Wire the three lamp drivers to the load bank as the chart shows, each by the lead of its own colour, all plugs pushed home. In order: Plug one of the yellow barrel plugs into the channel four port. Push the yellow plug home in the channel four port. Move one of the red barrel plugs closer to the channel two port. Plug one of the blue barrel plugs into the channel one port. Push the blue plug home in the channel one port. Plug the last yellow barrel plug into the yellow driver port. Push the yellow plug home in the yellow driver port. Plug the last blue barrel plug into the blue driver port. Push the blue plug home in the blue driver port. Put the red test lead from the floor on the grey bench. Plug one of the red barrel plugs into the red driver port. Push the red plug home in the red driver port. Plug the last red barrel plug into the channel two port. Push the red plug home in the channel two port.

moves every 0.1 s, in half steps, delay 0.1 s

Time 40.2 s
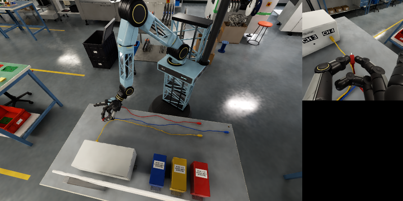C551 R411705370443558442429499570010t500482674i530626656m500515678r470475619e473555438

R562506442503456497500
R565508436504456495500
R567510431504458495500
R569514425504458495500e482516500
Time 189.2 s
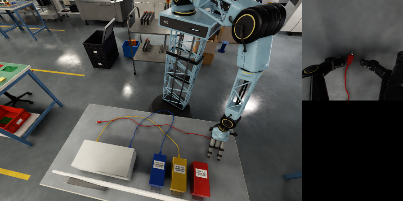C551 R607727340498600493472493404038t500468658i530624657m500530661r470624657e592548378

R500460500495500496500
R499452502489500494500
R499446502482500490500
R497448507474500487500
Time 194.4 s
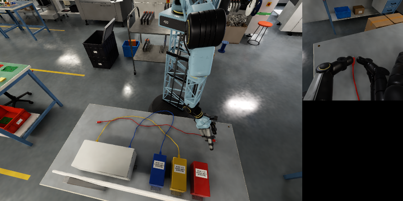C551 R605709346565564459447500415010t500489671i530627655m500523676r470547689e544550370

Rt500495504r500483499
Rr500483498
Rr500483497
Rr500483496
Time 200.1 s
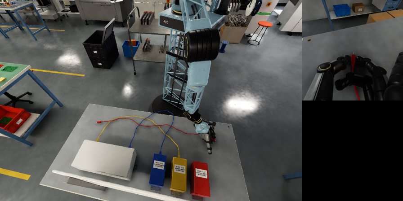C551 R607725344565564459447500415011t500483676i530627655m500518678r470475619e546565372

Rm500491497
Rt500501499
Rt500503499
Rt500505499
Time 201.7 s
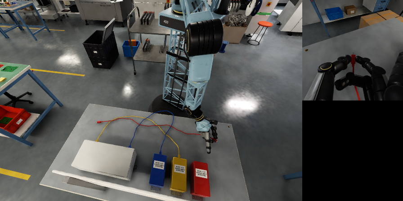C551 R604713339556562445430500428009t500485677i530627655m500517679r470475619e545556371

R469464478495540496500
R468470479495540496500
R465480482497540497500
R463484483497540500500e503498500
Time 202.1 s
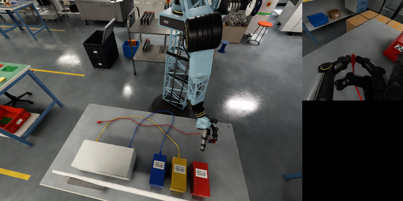C551 R597706334541559431413501450009t500485677i530627655m500517679r470475619e542553371

R461490481497540500500e506500499
R461494481499540502500e506502499
R460500480502542501500e503504500
R458502479502542501500e503504500
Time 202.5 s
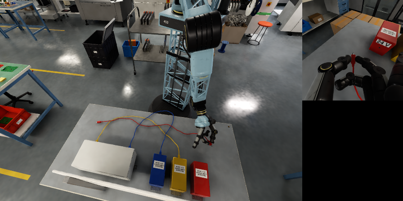C551 R590705331523559423404500472009t500485677i530627655m500517679r470475619e542553371

R458506479504540501500e504508501
R459510477504540501500
R457514470507540501500
R458522466507540501500
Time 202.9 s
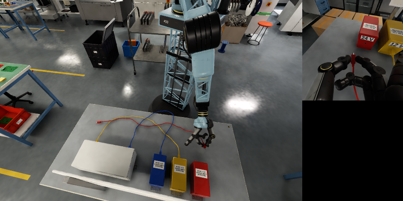C551 R581706326501562421400501499009t500485677i530627655m500517679r470475619e542555371

R463522460507534501500
R470526460506528499500
R478524464503518500500
R486520470503508500500
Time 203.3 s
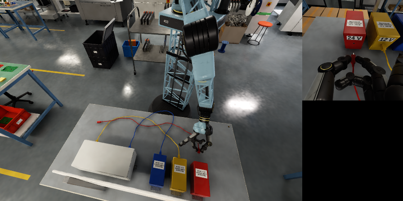C551 R574711318484565426402501521009t500485677i530627655m500517679r470475619e542559371

R491512480
R496506489
R498504499
hold
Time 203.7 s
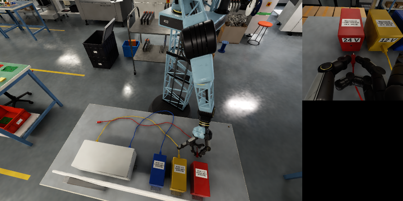C551 R572714314483566427403500523009t500485677i530627655m500517679r470475619e542560371

R500500500
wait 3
R500498487500496500500
R500498477500492500500
R500498472500490500500
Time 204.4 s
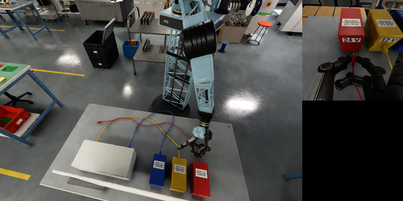C551 R572714313484566426402500521009t500485677i530627655m500517679r470475619e542560371

R500500474500492500500
R499498479
R500498484
R499498489
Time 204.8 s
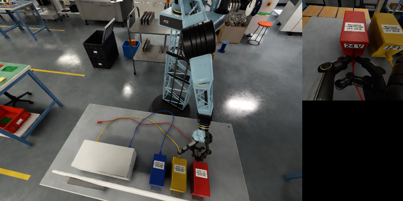C551 R572714308487566426401500517009t500485677i530627655m500517679r470475619e541560371

R498500490
R498500490
R498500490
hold
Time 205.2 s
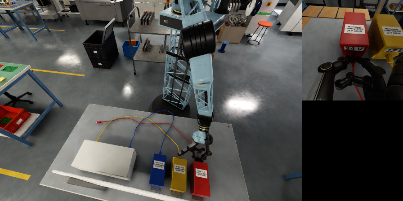C551 R572714306487566426401500517009t500485677i530627655m500517678r470475619e541560371

hold
R500500497
R500500500
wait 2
Rt500492498m500505499
Rt500493498
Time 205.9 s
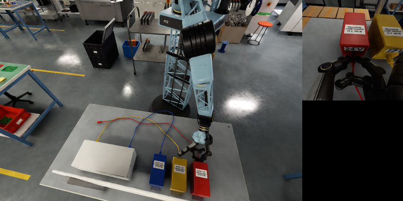C551 R572714306487566426401500517011t500484677i530627655m500518678r470475619e541560371

Rt500493498m500505499
Rt500490499m500507500
Rt500488501m500509501
Rt500491501
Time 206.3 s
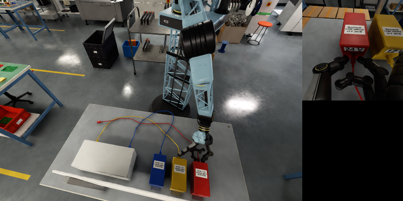C551 R572714306487566426401500517033t500471675i530627655m500528678r470475619e541560371

Rt500496501
hold
hold
R501504511
R502510523
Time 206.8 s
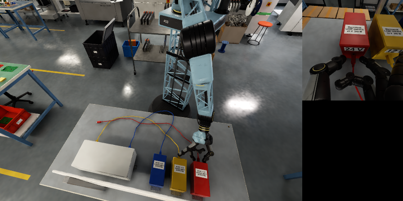C551 R572714307487566426401500517038t500469676i530627655m500530678r470475619e541560371

R502512530
R500510526
R500506516e508506499
hold
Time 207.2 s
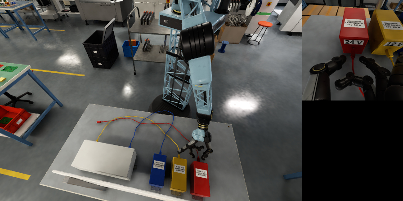C551 R572716312487566426401500517038t500469676i530627655m500530678r470475619e541562372

hold
hold
hold
hold
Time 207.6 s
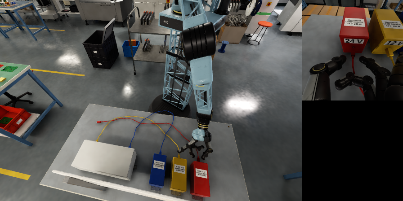C551 R573716312487566426401500517038t500469676i530627655m500530678r470475619e542562372

Rt500511500m500491500
Rt500513501m500493502
Rt500513501m500493502
Rt500511499m500492500
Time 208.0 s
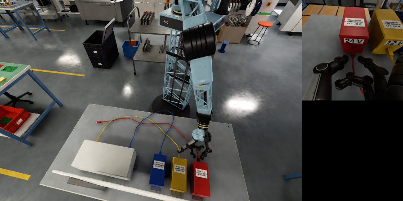C551 R573716312487566426401500517021t500480677i530627655m500524680r470475619e542562372

Rt500508499m500489499
Rm500489498
Rt500502500
Rt500501500m500495499
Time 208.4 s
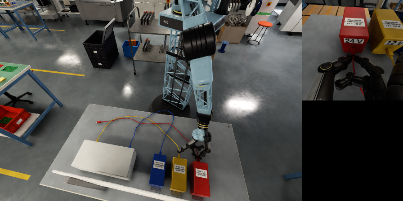C551 R573716312487566426401500517004t500486676i530627655m500514679r470475619e542562372

Rt500502500m500493498
Rt500503499m500491497
Rt500504499m500489496
Rt500505498m500488495
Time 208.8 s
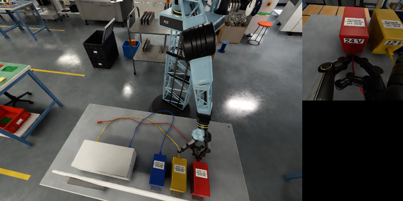C551 R573716312487566426401500517002t500486676i530627655m500511679r470475619e542562372

Rt500506498m500487495
R498500499t500507497m500487494
R498500496
R497498495
R496498489
R497498485t500501500m500499499
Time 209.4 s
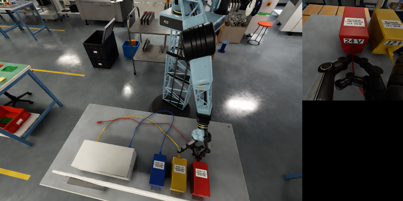C551 R572716311487566426401500517001t500487676i530627655m500511678r470475619e542562372

R495500481m500498499
R495498478t500502500m500497499
R493498477m500494499
R495498478t500503500m500493499
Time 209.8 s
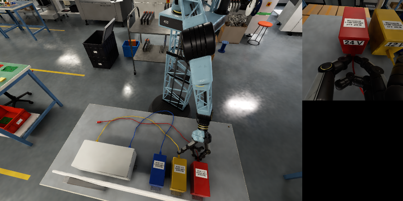C551 R572716310487566426401500517002t500487676i530627655m500512678r470475619e542562372

R497498482497500500500t500504499m500491499
R497498487
R498498496
R502498501
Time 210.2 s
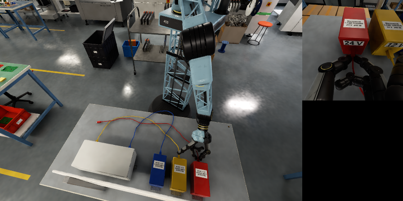C551 R572716310487566426401500517002t500486677i530627655m500511679r470475619e542562372

R502500504
R502500504
Rt500503498m500499497
Rt500504497m500501498
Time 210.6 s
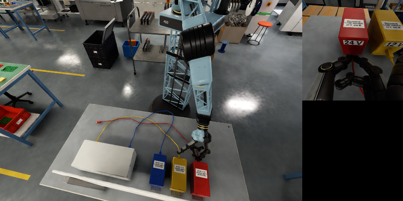C551 R572716310487565425401500517003t500486676i530627655m500512679r470475619e542562372

Rt500505496m500501498
Rt500506496m500497497
Rt500502497m500507499
Rt500499499m500507499
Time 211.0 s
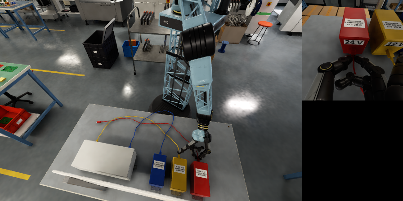C551 R573716310487565425401500517005t500488674i530627655m500517677r470475619e542562372

Rt500495500m500507498
Rt500492503m500510501
Rt500494504m500506502
Rt500498502m500504502
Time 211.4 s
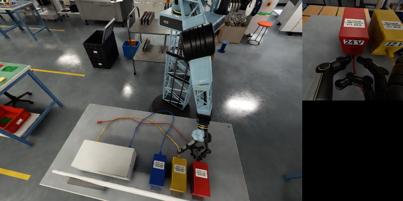C551 R572716310487565425401500517020t500482676i530627655m500525678r470475619e542562372

hold
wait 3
R499488507
R493476515
R474464528500502500500
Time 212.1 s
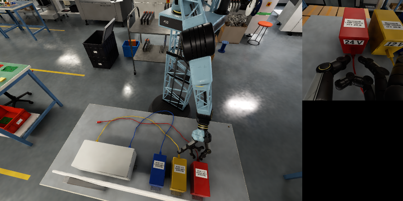C551 R572715311487565425401500517020t500483676i530627655m500526678r470475619e541560371

R451462538500504500500
R428466544499508502500
R410472548497514500500e448472504
R398480549497518500500
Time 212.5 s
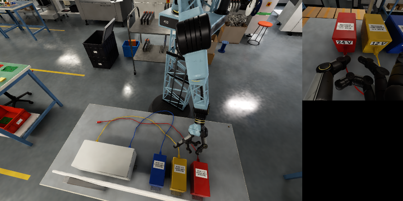C551 R559707320483565426402500522020t500483676i530627655m500526678r470475619e532553372

R394484548496520502500
R392488544495522503500
R394492545496524502500
R393496542496526502500e447504514
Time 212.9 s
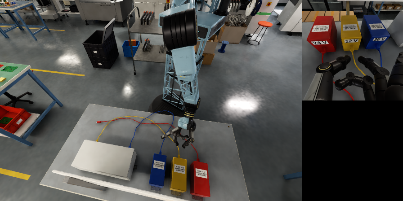C551 R538705329472563427407501536020t500483676i530627655m500526678r470475619e519552374

R392496541496526502500e453502513
R393498539496528505500e452506515
R393500539496528505500e448506517
R393498539496530505500
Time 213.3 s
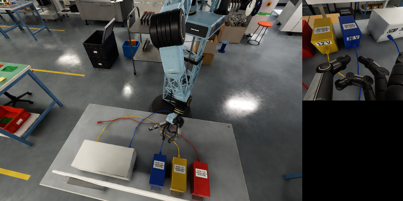C551 R519704336460561431414500550020t500483676i530627655m500526678r470475619e509552377

R393500539497530503500
R393500539497532503500
R393502537499532502500
R393504537499532502500
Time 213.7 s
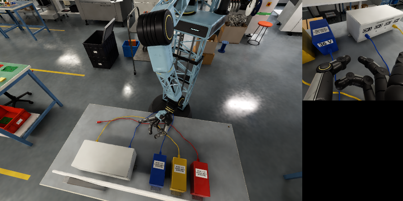C551 R494704344444559441428500569020t500483676i530627655m500526678r470475619e497553381

R393502537499532502500e453502523
R393504537499532502500
R393504537500530500500
R391506535501530498500
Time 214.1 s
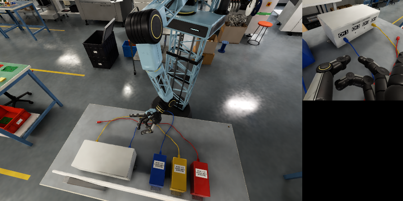C551 R472705351433558454444501583020t500483676i530627655m500526678r470475619e487554387

R390506537501530498500
R391506535501530498500
R393506534503528497500
R391508533503528497500
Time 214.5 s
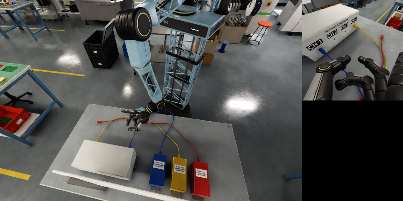C551 R453706358426559467460501592020t500483676i530627655m500526678r470475619e476553394

R390508534503526497500
R390510534501524496500e457504534
R391510533501522496500
R391514533501522496500
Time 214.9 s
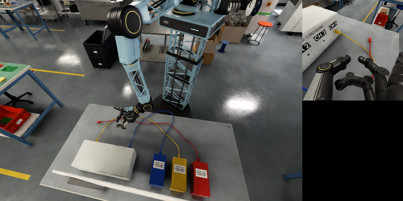C551 R427709365423561483478500598020t500483676i530627655m500526678r470475619e467554401

R391514533501520496500
R390520534500516497500
R394522532501512498500
R408524528
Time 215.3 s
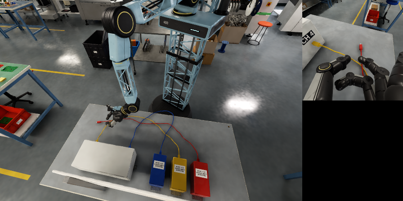C551 R408712371423563491489500599020t500483676i530627655m500526678r470475619e459558409

R424522521
R447524514498500499500
R465520508
R482514503
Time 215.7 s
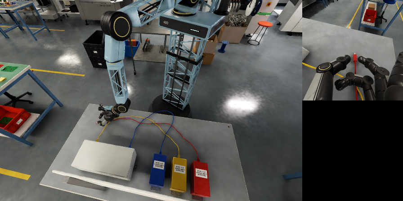C551 R393717375423563493491500600020t500483676i530627655m500526678r470475619e455563413

R492510501500500500500
R497504500
hold
hold
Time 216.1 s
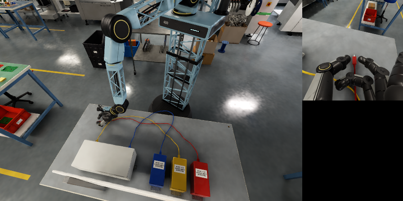C551 R392719375423563493491500600020t500483676i530627655m500526678r470475619e455564414

R500500500
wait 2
R497508500500498500500
R495518503500496500500
R495524506500494500500
R496522505
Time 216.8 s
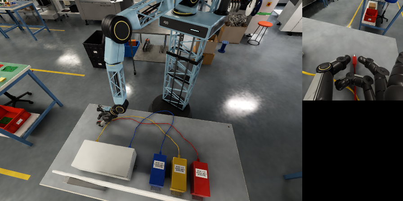C551 R391721375423563492490500599020t500483676i530627655m500526678r470475619e455567414

R500518503
R500514500
R500508500
R500506500
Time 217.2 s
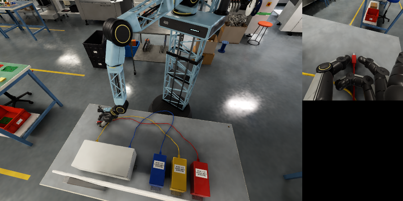C551 R391724376423563491488500599020t500483676i530627655m500526678r470475619e456570415

hold
hold
Rt500501500
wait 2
Rt500501500m500492500
hold
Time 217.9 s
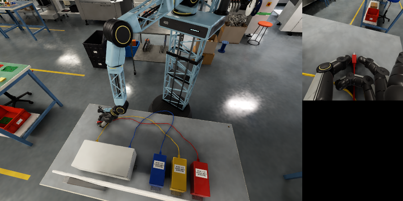C551 R391725376423563491488500599018t500483676i530627655m500525678r470475619e456571415

Rt500501499m500492499
Rm500491498
Rt500500499m500491498
Rm500490498
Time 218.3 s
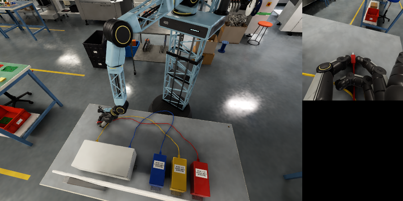C551 R391725376423563491488500599010t500483676i530627655m500517678r470475619e456571415

Rm500490497
Rt500502500
Rt500504500
Rt500506500m500492497
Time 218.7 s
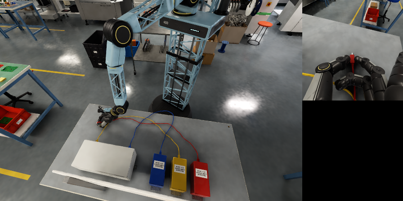C551 R391725376423563491488500599010t500482676i530627655m500515678r470475619e456571415

R500502500t500507500
hold
Rt500501499
R498498499t500502497
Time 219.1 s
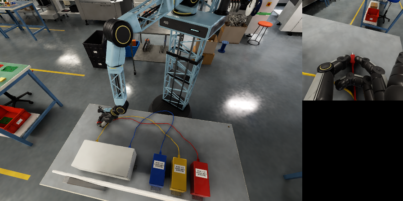C551 R391725376423563491488500599010t500482677i530627655m500515678r470475619e456570415

R498490496t500501496
R500476490500496500500t500503496
R504460483502490501500t500505495
R510446475500482503500t500508496
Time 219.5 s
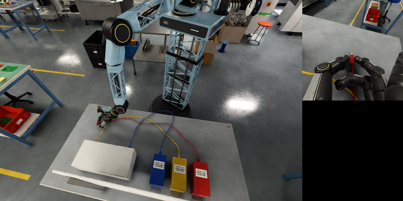C551 R392719373423563488484500599009t500481674i530627655m500514678r470475619e455566414

R522440469499474504500
R534444468498468506500
R543454466498464506500
R551466466499460504500
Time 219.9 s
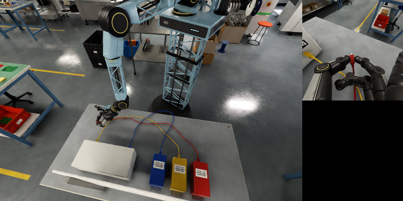C551 R399709366426560470463500593009t500482674i530627655m500515678r470475619e455555413

R555474467497460503500e501476496
R557482471497460503500e503480497
R555488473497458503500
R554494474499458502500
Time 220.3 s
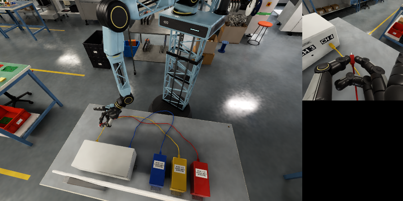C551 R410705360436558450438499579009t500482674i530627655m500515678r470475619e455550412

R554500474498458499500
R554498472498458499500
R557502471501458498500
R557506471503460497500
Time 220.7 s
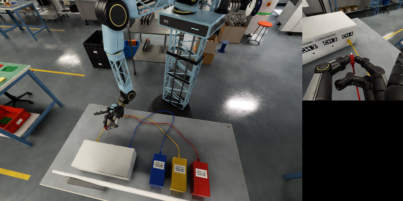C551 R422705354452559435419499559009t500482674i530627655m500515678r470475619e454549413

R558508467504460495500e504496495
R560512464504460495500
R564516456507458495500
R560522451507462495500
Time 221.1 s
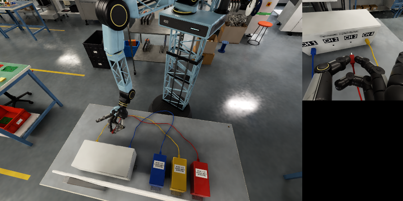C551 R433707348470562427408500538009t500482674i530627655m500515678r470475619e456549412

R550528445505470497500
R536530449504480498500
R518524458
R506516474e513518487
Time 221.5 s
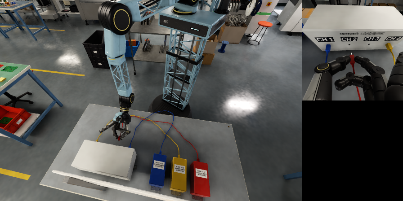C551 R441712338482564426403500524009t500482674i530627655m500515678r470475619e458554409

R501512486e510512490
hold
R498500496
hold
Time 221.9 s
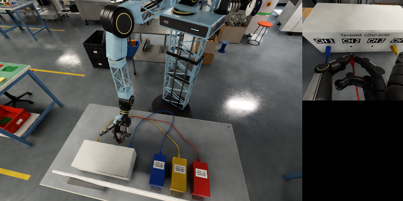C551 R441714336482564426403500524009t500482674i530627655m500515678r470475619e460555408

hold
R500500500
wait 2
R500500490500506500500
R500500477500510500500
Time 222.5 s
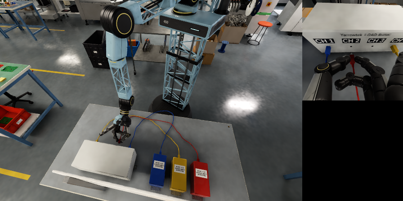C551 R441714335480564426403500526009t500482674i530627655m500515678r470475619e460556407

R501500470500512500500
R501500473502512501500
R498500480
R499498486
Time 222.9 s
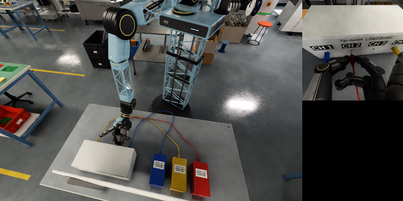C551 R441714330475565428405500532009t500482674i530627655m500515678r470475619e464556404

R497500487
R499500489
R499500489
R498498490
